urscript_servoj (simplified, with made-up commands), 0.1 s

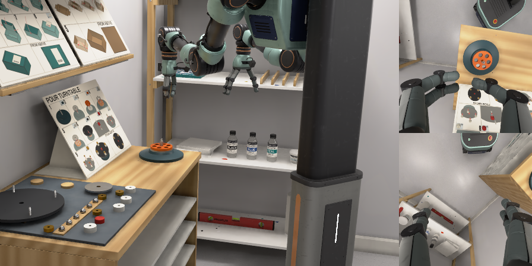R joints 36 -7 73 -6 -109 -88, 594 -182 226, 0 0 -100, 0 100 0, 126, tips 0 -75 146, 12 74 147, -12 74 147. L joints 38 -11 66 -9 -105 -35, 606 150 215, 0 0 -100, -78 63 0, 20, tips 0 19 130, 12 -18 130, -12 -18 131. Torso joints 936. Base. Camera -1189 1091 595, 83 -50 -25, -51 -86 3
right: servoj([0.6338, -0.1271, 1.2700, -0.1089, -1.9041, -1.5323])
right: rq_move(0)
right: set_thumb([0.000, -0.075, 0.146])
right: set_index([0.012, 0.074, 0.147])
right: set_middle([-0.012, 0.074, 0.147])
left: servoj([0.6704, -0.1849, 1.1586, -0.1529, -1.8279, -0.6061])
left: rq_move(215)
left: set_thumb([0.000, 0.019, 0.130])
left: set_index([0.012, -0.018, 0.130])
left: set_middle([-0.012, -0.018, 0.131])
set_torso([0.936])
set_base([0.000, 0.000, 0.0000])

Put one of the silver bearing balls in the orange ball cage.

right: servoj([0.6334, -0.1278, 1.2713, -0.1099, -1.9050, -1.5324])
left: servoj([0.5460, -0.1246, 1.3741, -0.1171, -1.9154, -0.5401])
left: rq_move(216)
set_base([0.000, 0.000, -0.0003])
